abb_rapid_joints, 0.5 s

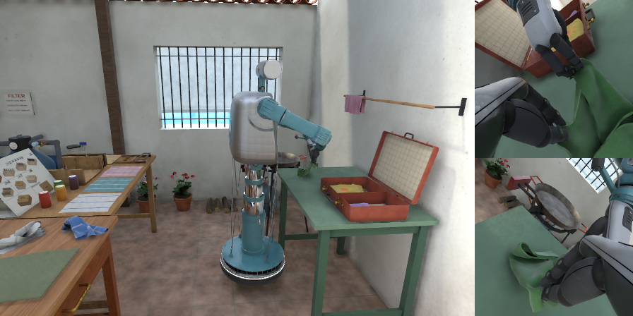R joints 67 22 -91 87 85 -45 -33, 414 21 131, 0 1 -100, -1 100 1, 0, tips 12 37 125, 22 48 125, 4 52 125. L joints 52 45 -72 101 66 -46 -10, 449 133 131, 1 -1 -100, -50 86 -1, 0, tips 15 -37 126, 20 -52 126, 2 -50 126. Torso joints 400. Base. Camera -273 -1755 682, 9 96 -27, 100 -9 0
T_ROB_R: MoveAbsJ [67.4,21.7,-90.6,86.9,85.4,-45.1,-32.9], vmax, fine, tool0;
T_ROB_R: g_MoveTo 0.0;
T_ROB_R: Set_thumb [12.1,37.1,125.2];
T_ROB_R: Set_index [22.3,48.1,125.0];
T_ROB_R: Set_middle [4.1,51.5,125.5];
T_ROB_L: MoveAbsJ [52.0,45.3,-71.5,100.8,65.9,-45.8,-10.1], vmax, fine, tool0;
T_ROB_L: g_MoveTo 0.0;
T_ROB_L: Set_thumb [14.9,-36.9,125.7];
T_ROB_L: Set_index [20.2,-52.0,125.6];
T_ROB_L: Set_middle [2.4,-49.8,126.2];
Set_torso [400.1];
Set_base [0.0,0.0,0.0];

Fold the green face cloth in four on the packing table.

T_ROB_R: MoveAbsJ [68.8,28.9,-88.5,100.0,64.9,-43.6,1.9], vmax, fine, tool0;
T_ROB_R: g_MoveTo 0.2;
T_ROB_R: Set_thumb [18.3,70.1,111.3];
T_ROB_R: Set_index [18.3,30.1,116.4];
T_ROB_R: Set_middle [4.8,41.4,120.0];
T_ROB_L: MoveAbsJ [50.5,48.1,-66.6,110.2,51.8,-50.5,13.3], vmax, fine, tool0;
T_ROB_L: Set_thumb [18.6,-69.6,110.9];
T_ROB_L: Set_index [19.4,-33.4,116.8];
T_ROB_L: Set_middle [4.9,-38.6,119.9];
Set_base [0.0,-0.1,0.0];
